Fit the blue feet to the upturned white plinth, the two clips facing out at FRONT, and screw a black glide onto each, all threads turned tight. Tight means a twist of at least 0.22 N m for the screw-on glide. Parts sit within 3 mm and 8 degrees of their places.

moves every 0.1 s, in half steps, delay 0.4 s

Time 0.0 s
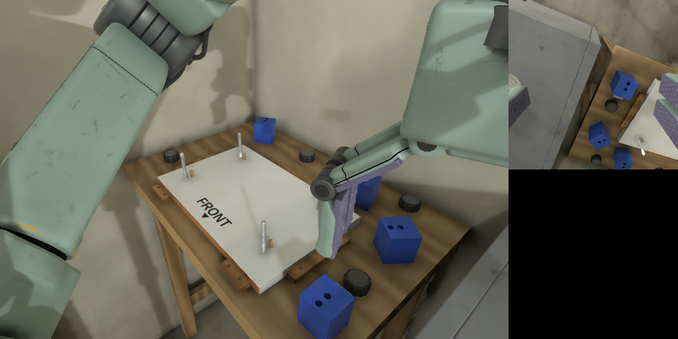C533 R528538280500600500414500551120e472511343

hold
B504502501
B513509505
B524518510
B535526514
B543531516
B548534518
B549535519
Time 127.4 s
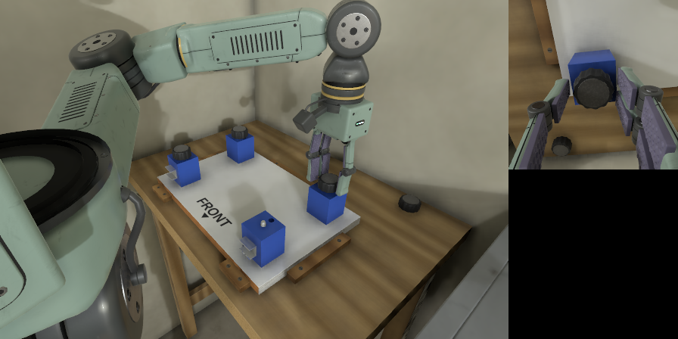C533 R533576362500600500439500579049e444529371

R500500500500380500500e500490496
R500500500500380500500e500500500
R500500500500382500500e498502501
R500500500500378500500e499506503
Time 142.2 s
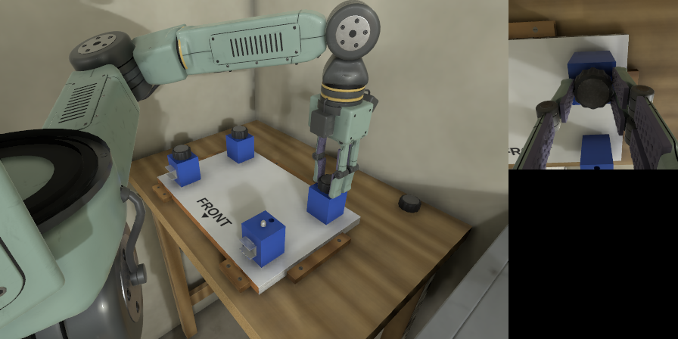C533 R533577362500600500558500418038e444530371

R502500499500544500500e500498500
R500500500500540500500e497478495
R500500500500540500500e497478495
R502500499500544500500
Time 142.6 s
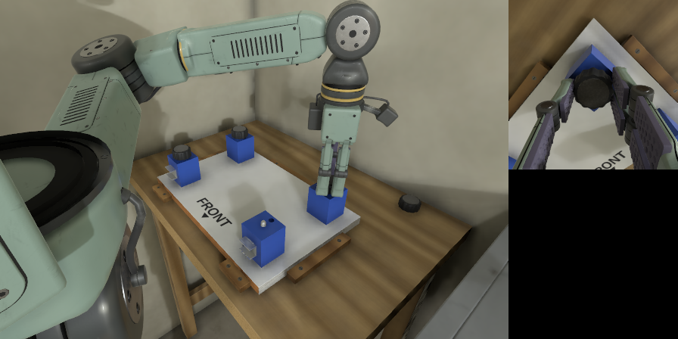C533 R533577362500600500478500402038e444531372

R502500499500572500500
R502500499500598500500e500500500
R502500499500594500500e499494498
R502500499500578500500
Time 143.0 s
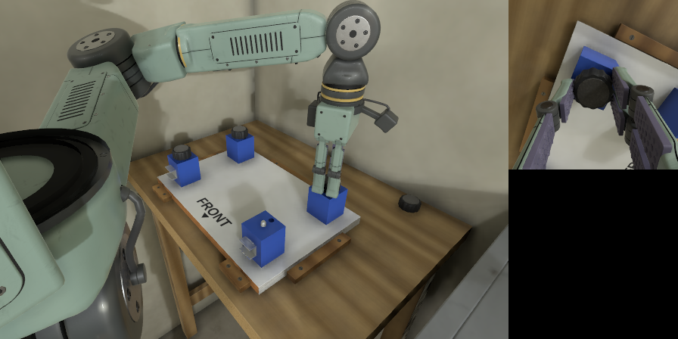C533 R533577362500600500450500413038e444529371

R502500499500558500500
R502500499500542500500
R502500499500538500500
R502500499500538500500e501488497
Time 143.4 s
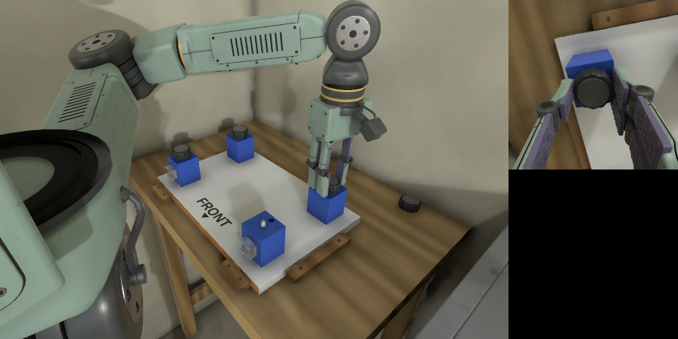C533 R533577362500600500408500460038e444530371

R502500499500538500500e496474493
R500500500500536500500
R500500500500490500500e501506502
Re502510503
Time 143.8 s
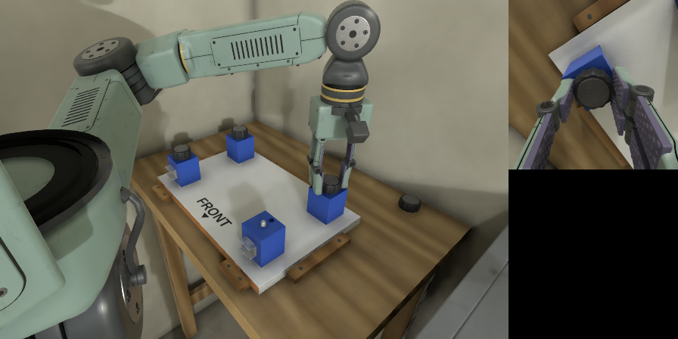C533 R533577362500600500400500492038e444532372

hold
hold
hold
R500500500500514500500
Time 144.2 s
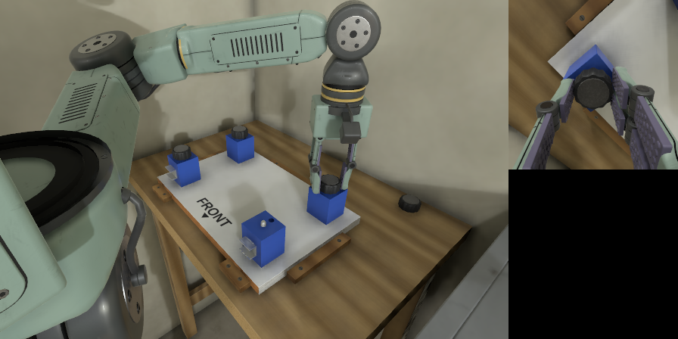C533 R533577362500600500400500503038e444530371

R500500500500530500500
R500500500500534500500
R500500500500530500500e499494498
R500500500500518500500
hold
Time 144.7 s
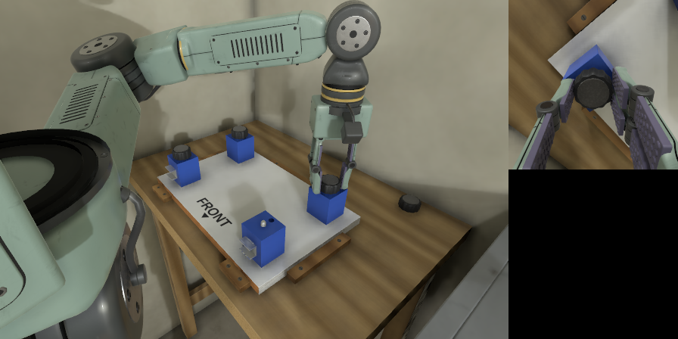C533 R533577362500600500400500503038e444531372

hold
R499500498500502500510
R499500498500502500509
hold
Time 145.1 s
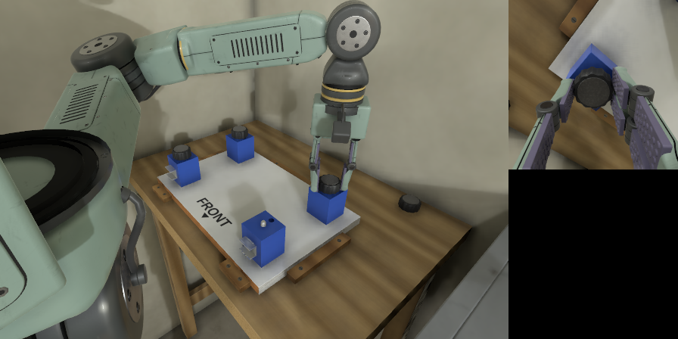C533 R533577363500600500402500521038e444531372

hold
R500498500498502501509
R500490500
R503480501
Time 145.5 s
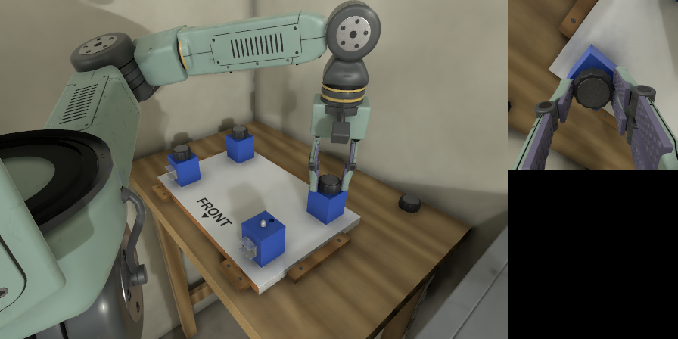C533 R533577362500600500402500522043e444531372

R508466502502502499500
R518458503502508499500
R546468509503520498500
R573486515506532498500
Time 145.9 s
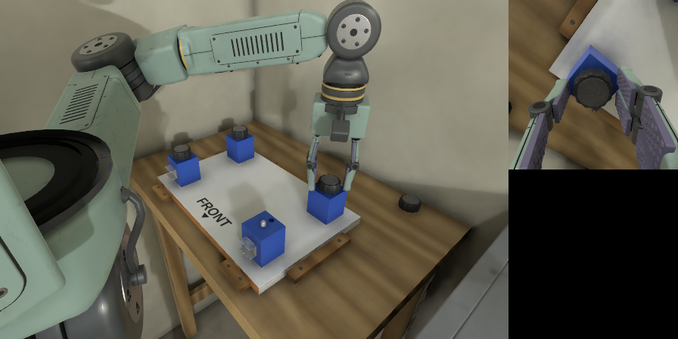C533 R533576362500600500403500523051e444530372

R593506519506540498500
R598522521507544496500
R604548522508546495500
R601568521508544495500
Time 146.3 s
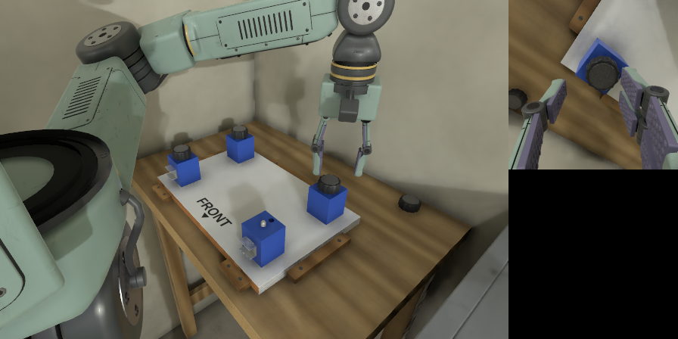C533 R537569363501600501405501530056e449527372

R600578520507544493500
R590576519506540494500
R562554513504528495500
R535530506504514495500
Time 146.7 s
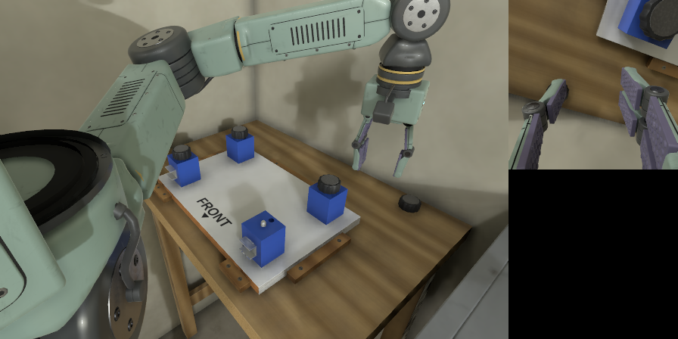C533 R558573368504600505418500558056e468530373

R514512503502506496500
hold
hold
hold
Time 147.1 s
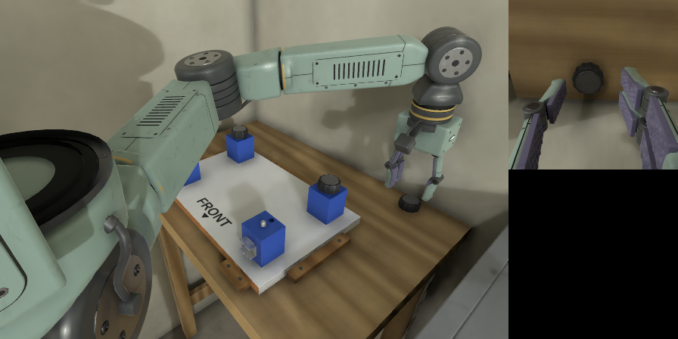C533 R576588371508599507437500578056e482538372

R499516498
R499532498
R499534498
R500524500500500500475
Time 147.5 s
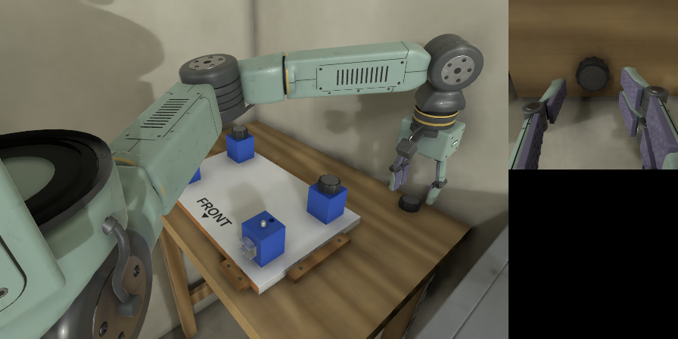C533 R578589372509599507439500579056e482539372

R500514500
hold
hold
hold
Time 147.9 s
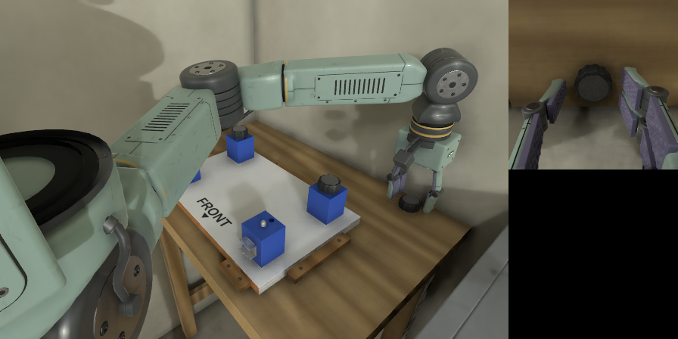C533 R578595371510599507439500579056e482541373

hold
hold
hold
R500498500500500500490
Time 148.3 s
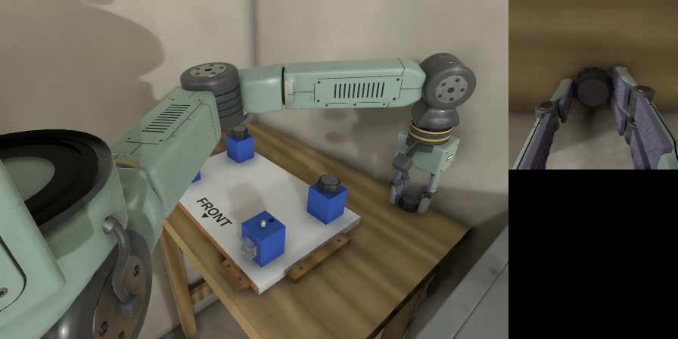C533 R578596371509599507439500579039e482542373

hold
R500500500
hold
hold
hold
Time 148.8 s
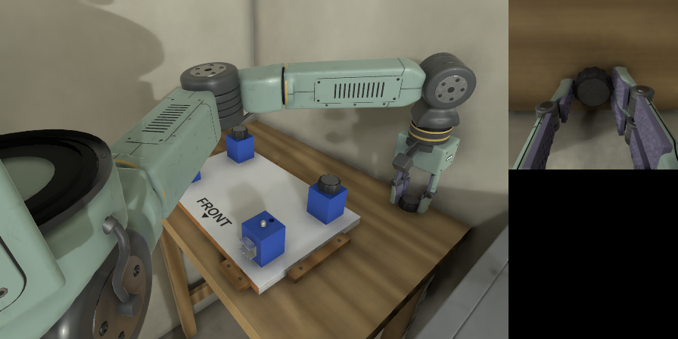C533 R578596371509599507439500579038e482542373

hold
R494492499500492500500
R485480495499476498500
R469454489499448498500
R456432483500420500500
R447416477500402500500
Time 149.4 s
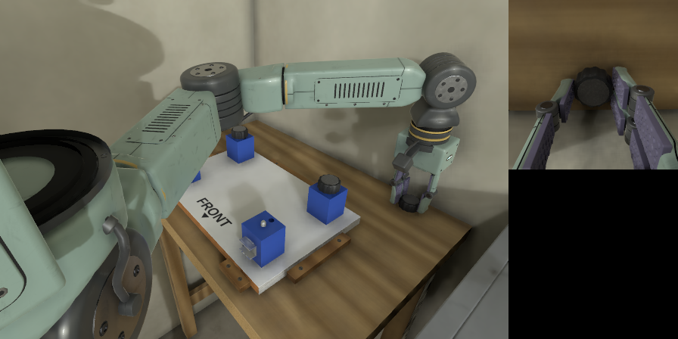C533 R578596371509599507439500579038e482542373

R442412475498396501500
R440418476498394501500
R440428476498392501500
R442454475498394501500
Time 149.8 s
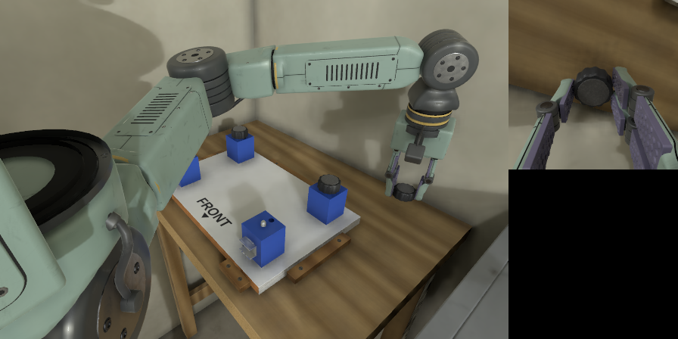C533 R570585368507599511410501544038e478536373

R441476474498392501500
R441492474498392501500
R441498474498392501500
R442500475498392501500
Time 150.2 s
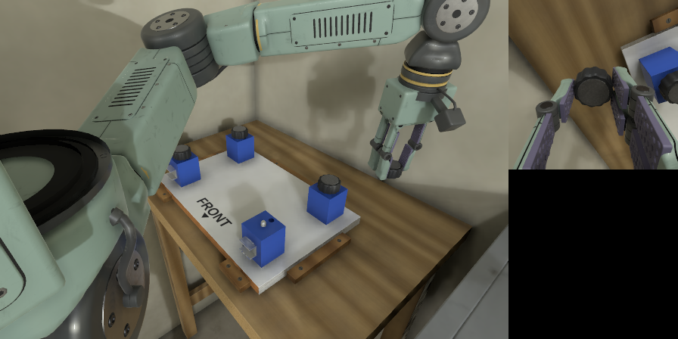C533 R558568363498599512405502468038e472523371

R442500475498394501500
R443500474497394499500e445496495
R442500475497392499500e440502495
R442502475498392501500e437512497
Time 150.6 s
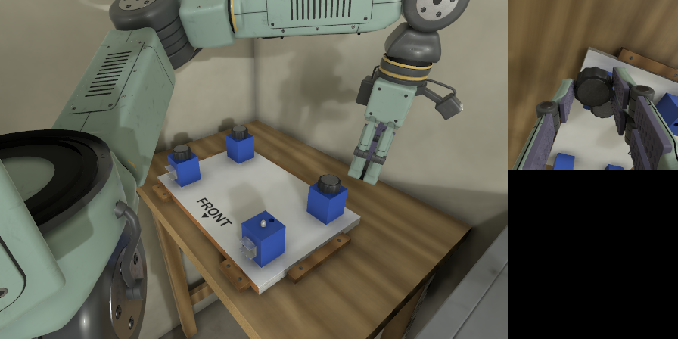C533 R545567358490599506457501410038e464515369

R443500474498392501500e433504491
R443500474498392501500e427512489
R443500474498392501500e421512484
R445502476498394501500e422516481
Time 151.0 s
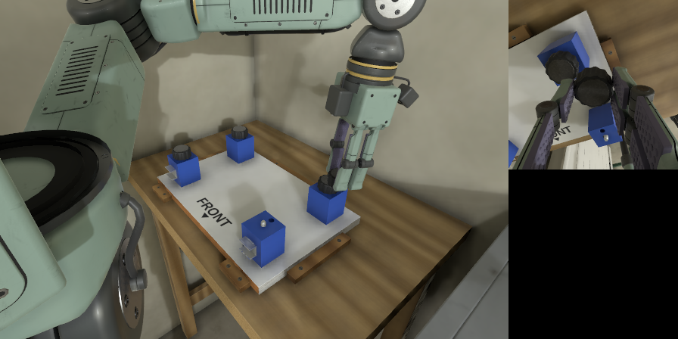C533 R533567352490599496534500406038e451513367

R445500476498394501500e420506470
R445498476498394501500e419508466
R445502476498394501500e418504457
R447512477498400501500e424512458
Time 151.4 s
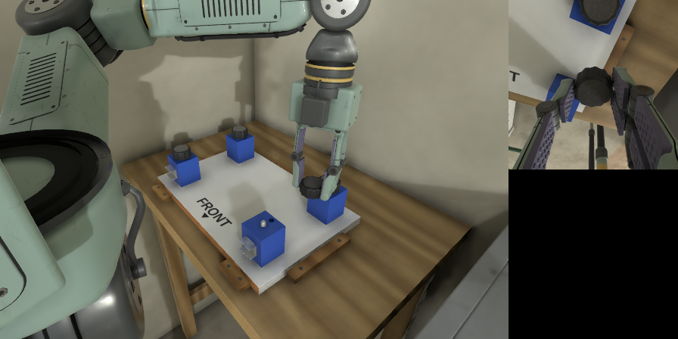C533 R522567347495599490587499450038e436515364

R452520481498410501500e431504454
R465524486498436501500e451496460
R481522493500464500500e471494473
R493518497500484500500e489500490
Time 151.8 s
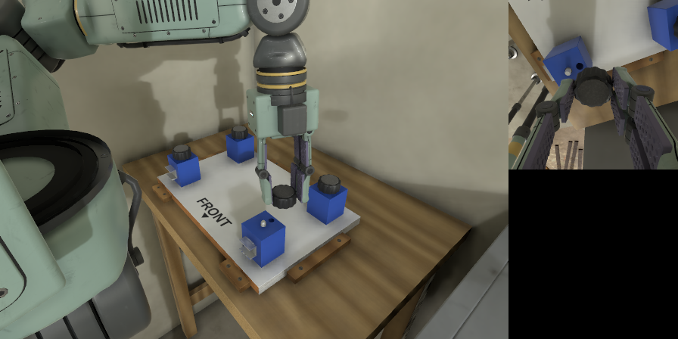C533 R508567341505599489593499536038e418516357

R500510500
R500504500
hold
hold
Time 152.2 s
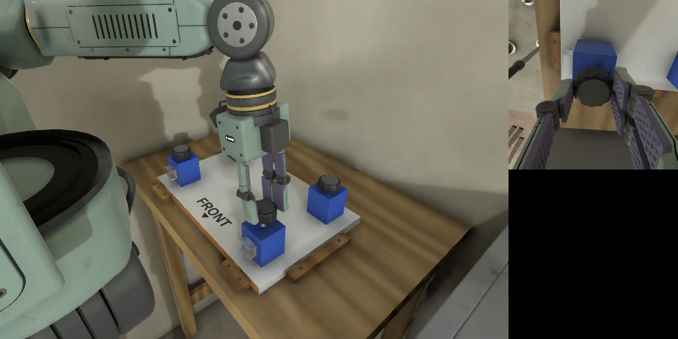C533 R502572339509599492571499570038e406517348

R498502501
R498504501
R498508501
R500510500
R500508500
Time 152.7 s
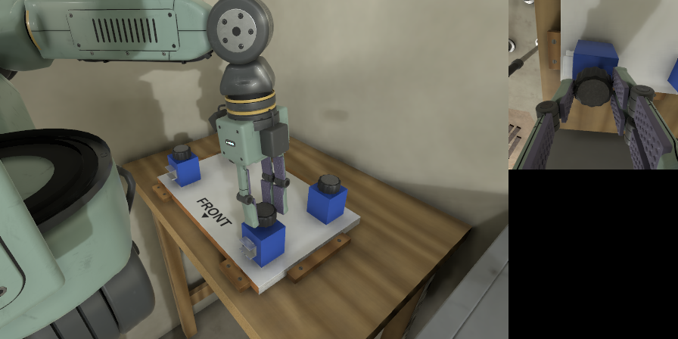C533 R502573339509599491571500571038e406517348

R500506500501506502500
R500504500501536502500
R501502502500570500500
R501502502498594501500
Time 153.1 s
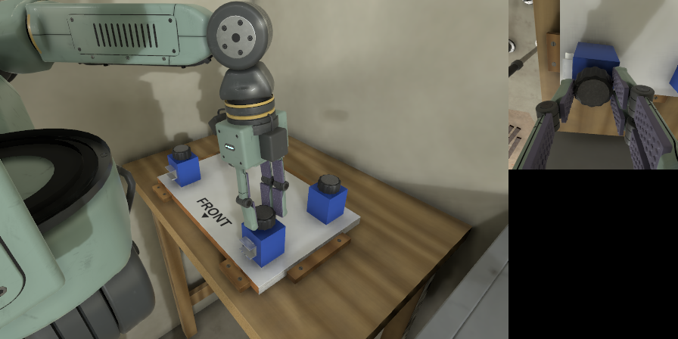C533 R502575339509599491571499571038e406517348

R503502501500608500500e538558549
R503502501500612500500
R503502501500614500500e541522531
R502502499500614500500e529482512
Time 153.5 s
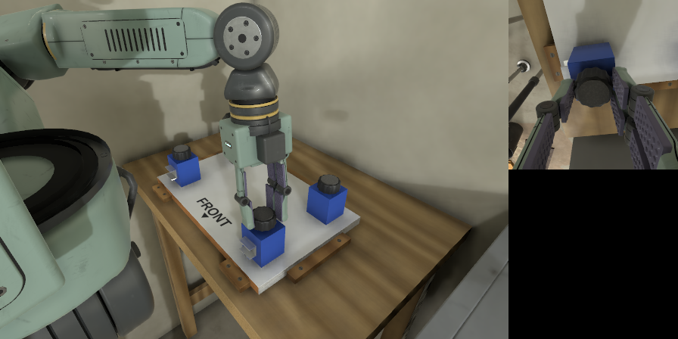C533 R502575339505599489591500542038e408521352

R502502499500614500500e529474508
R502502499500616500500e527480509
R502502499500614500500e521476503
R502502499500616500500e519486504
